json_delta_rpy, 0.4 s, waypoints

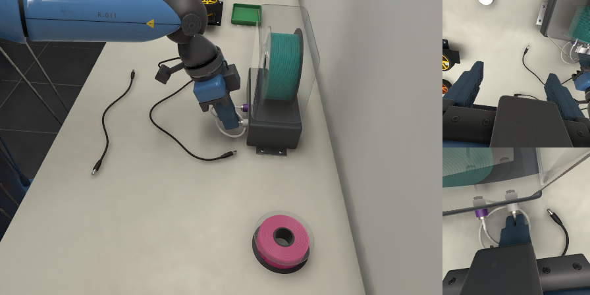R 555 -35 836, 39 0 -92, 1 -100 0, 3. L 556 184 1033, 0 0 -100, 0 -100 0, 94. Camera 546 -536 1297, -1 68 -73, 100 6 5

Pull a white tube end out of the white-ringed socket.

{"right": {"position": {"x": -11.4, "y": -0.1, "z": -0.4}, "rotation": {"roll": 0.0, "pitch": 0.1, "yaw": 0.1}, "grip": 0.00}, "left": {"position": {"x": -0.1, "y": -0.1, "z": 0.1}}}
